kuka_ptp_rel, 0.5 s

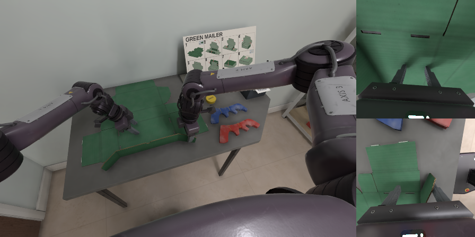R joints 91 40 -113 101 -65 -10 59, 478 -172 51, 12 0 -99, -99 -2 -12, 80. L joints 74 18 -93 54 -60 11 36, 590 46 18, 0 -40 -92, 100 0 0, 49. Torso joints 745. Base. Head -17 53. Camera 123 -23 648, 58 -18 -80, -30 -96 0

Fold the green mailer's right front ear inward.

R: PTP_REL {A1 0.89, A2 -19.88, A3 -5.93, A4 -27.28, A5 1.10, A6 18.34, A7 -40.92}
L: PTP_REL {A1 0.24, A2 0.36, A3 0.20, A4 0.70, A5 -0.26, A6 -0.18, A7 0.28}
L: GRIP(49.9)
SET_torso({t1 -2.9})
